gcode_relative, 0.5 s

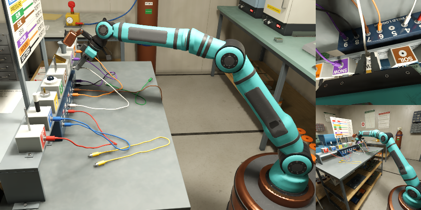R 1077 -310 975, 64 1 -77, -3 100 0, 13. Base. Camera 842 980 1521, -10 -86 -51, -99 9 4

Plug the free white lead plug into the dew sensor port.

G91 G1 X5.8 Y-0.8 Z0.1 A0.3 B-0.5 C0.5 S0.4
